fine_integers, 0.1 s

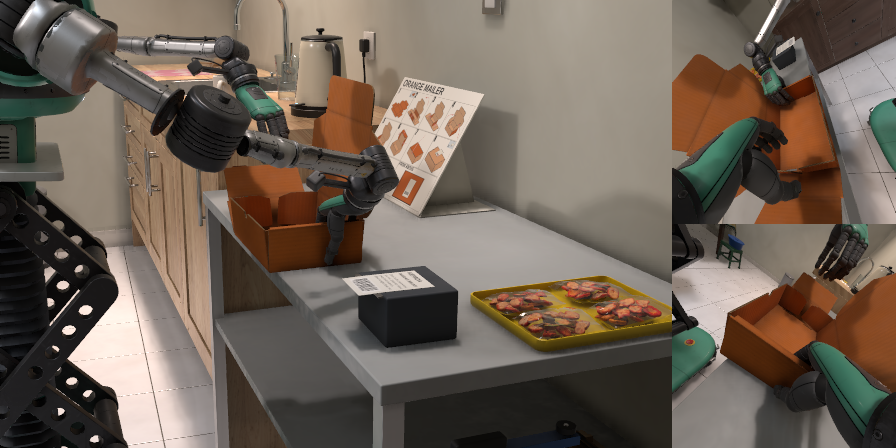R 510 -98 792, -12 11 -99, -8 99 12, 4, tips 16 39 124, 23 57 126, 4 57 124, -12 56 122, -27 55 109. L 450 170 935, -1 3 -100, -36 93 4, 58, tips 15 -10 124, 21 -83 125, 4 -83 125, -12 -83 121, -27 -86 109. Base. Camera 35 -1487 1249, 32 91 -26, 94 -33 0
51011,-9755,79161,1343,-30229,-1814,369,1606,3859,12383,2268,5733,12568,423,5723,12395,-1219,5558,12162,-2736,5547,10936,44958,16995,93459,5701,-30833,-556,5764,1459,-1031,12413,2121,-8272,12502,415,-8316,12495,-1222,-8333,12128,-2732,-8607,10885,0,0,0

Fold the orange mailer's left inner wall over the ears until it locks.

51125,-9792,78461,1296,-30236,-1786,0,1834,6691,11023,1999,3887,11779,437,5309,12212,-1170,5128,11975,-2729,5432,10890,44952,16975,93466,5701,-30830,-542,5763,1465,-1041,12415,2118,-8292,12502,418,-8301,12467,-1218,-8352,12130,-2723,-8614,10882,12,-1,-1
